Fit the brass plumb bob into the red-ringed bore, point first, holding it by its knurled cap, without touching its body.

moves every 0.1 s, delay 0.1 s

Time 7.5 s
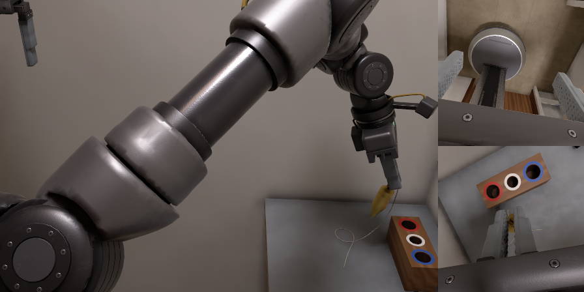C531 R580628427539591489474500403009e530535383 L412575430500600500600500497110e360504383

hold
hold
R503498501500499498500
R506498503499498496500
R512499505498496494500
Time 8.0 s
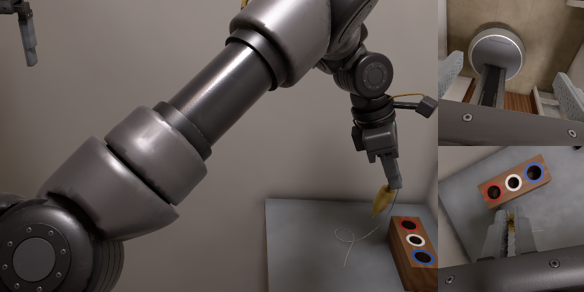C531 R581628427541591489475500403009e529535384 L412575430500600500600500497110e360504383

R516500507498494492500
R520501508498493489500
R521502509498493488500
R521504508498493489500
R519505507498493490500
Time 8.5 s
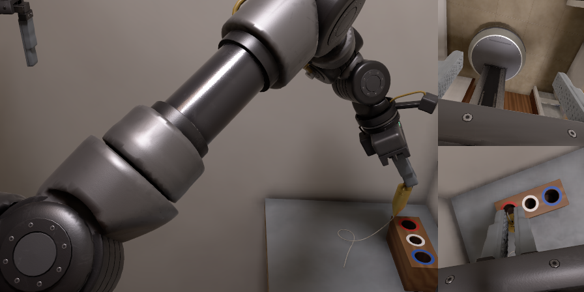C531 R590628431555583491484500401009e527538389 L412575430500600500600500497110e360504383

R514507505499495492500
R509509503500497494500
R504514501500498497500
R501518500
R500520499
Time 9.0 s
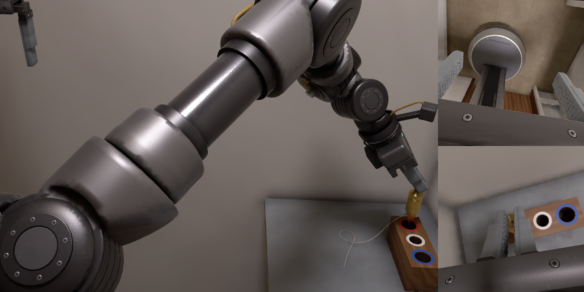C531 R595634433564577494491500400009e527543393 L412575430500600500600500497110e360504383

R500519500
R500517500
R499515500
R499512499
R499508500
